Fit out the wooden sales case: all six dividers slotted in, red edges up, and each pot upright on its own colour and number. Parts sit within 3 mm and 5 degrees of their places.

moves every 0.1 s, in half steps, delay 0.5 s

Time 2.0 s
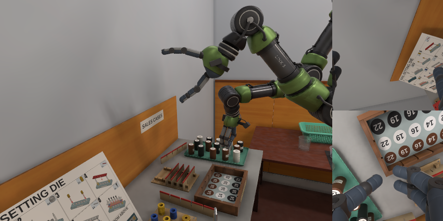C516 R569614477485599491438484423006t500489643i512512645m488512645e650540485 L510518408404526509526597498126t500575645i512426647m488426647e619549398

L507486489
hold
L504496500
hold
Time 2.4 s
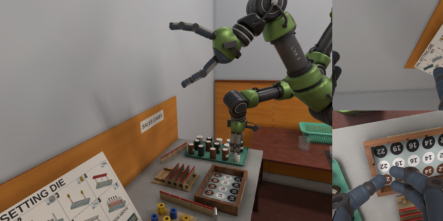C516 R574614468495600493449491414003t500490643i512510645m488510645e649539481 L513505394401514499514599501126t500575645i512426647m488426647e618548396

hold
hold
L506496503
R504498502
L506496503
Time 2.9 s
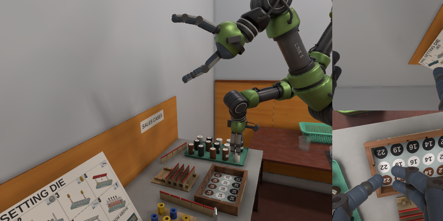C516 R574614468496600493449491414011t500485645i512514646m488514646e649539481 L514503392401513497513599501126t500575645i512426647m488426647e618548395

R505498501
hold
hold
hold
hold
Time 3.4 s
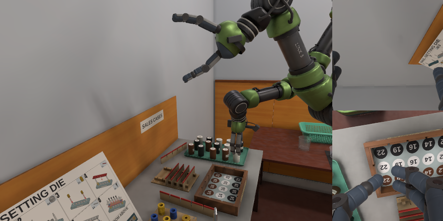C516 R574614468496600493449491414011t500485645i512514646m488514646e649539481 L514503392401513497513599500126t500575645i512426647m488426647e618548395

B503505500
B508514500
B514525500
B520535500
B526544500
L492504491 B530551501
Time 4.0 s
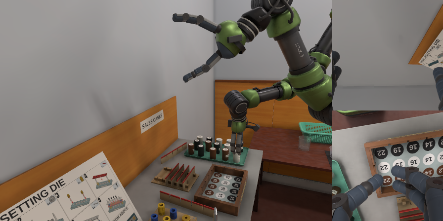C516 R574614468496600493449491414011t500485645i512514646m488514646e649539481 L514503392401513497513599500126t500575645i512426647m488426647e618548395

B533555501
B534558500
B534558500
B533557500
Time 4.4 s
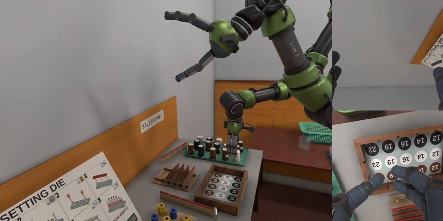C516 R564614461495600492449491414011t500485645i512514646m488514646e635539472 L505502386401512497512599500126t500575645i512426647m488426647e605548386

B531553501
B528547500
B523540500
B518531500
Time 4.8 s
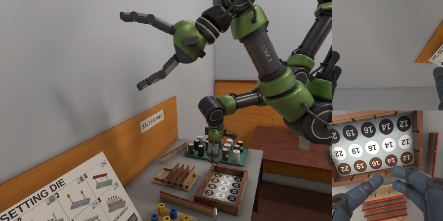C516 R541614445496600493449491414011t500485645i512514646m488514646e613539457 L481503370401513497513599501126t500575645i512426647m488426647e582548371

B512521500
B506509500
hold
hold
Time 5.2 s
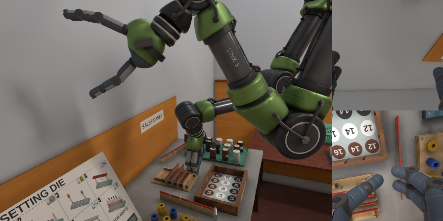C516 R520614431496600493449492414011t500485645i512514646m488514646e594539444 L460503356401513497513599501126t500575645i512426647m488426647e563548358

hold
hold
hold
hold
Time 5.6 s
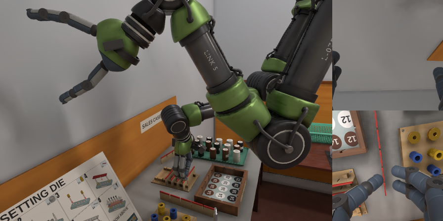C516 R513614426496600493449492414011t500485645i512514646m488514646e589540441 L453503351401513497513599501126t500575645i512426647m488426647e557548355

hold
hold
hold
hold
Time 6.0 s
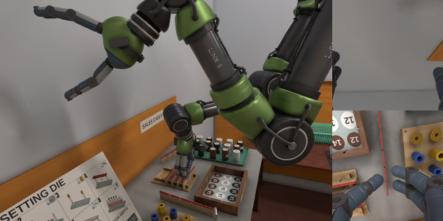C516 R514614427495600492449491414011t500485645i512514646m488514646e588539440 L454503352401513497513599500126t500575645i512426647m488426647e557548355

hold
hold
hold
R503502501 L503500501
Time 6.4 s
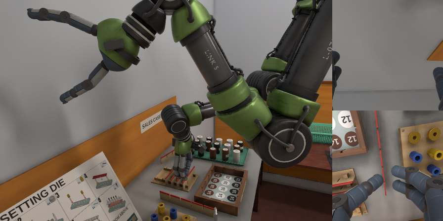C516 R513614427496600493449491414011t500485645i512514646m488514646e588539440 L453503351401513497513599501126t500575645i512426647m488426647e557548355

R504512502e498512501 L505510502e498512501
R504528502e498530501 L506528503e498530501
R504548502e497546499 L505548502e500548500
R503562501e495552498 L504562502e507558501
